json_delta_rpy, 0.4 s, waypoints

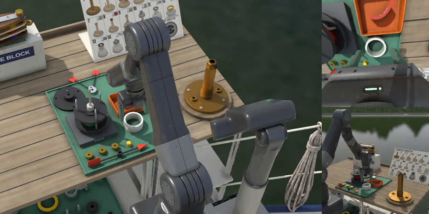R 519 -57 77, 0 0 -100, 0 -100 0, 85. Base. Camera -601 515 1580, 56 -34 -76, -46 -89 6

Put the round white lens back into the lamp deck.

{"arm": {"position": {"x": -0.1, "y": 0.0, "z": -28.2}, "rotation": {"roll": 0.0, "pitch": 0.1, "yaw": -0.1}}, "base": {"forward": 0.1, "left": 0.1, "turn_left": 0.0}}
